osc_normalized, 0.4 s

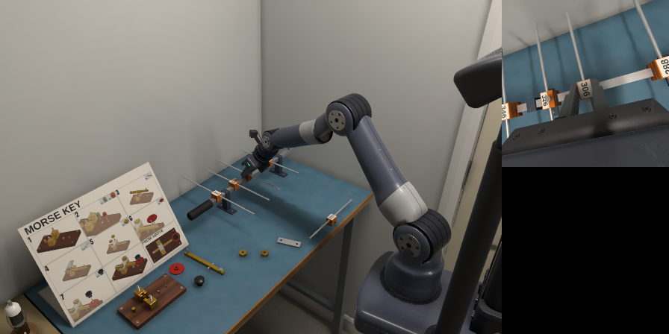R 709 -185 102, 57 -10 -82, -18 -98 0, 23. Base. Camera -30 969 994, 45 -72 -54, -85 -52 -2

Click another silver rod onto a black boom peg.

[-0.002, 0.002, -0.052, 0.000, 0.000, 0.000, 1.00, 0.000, 0.000, 0.000]
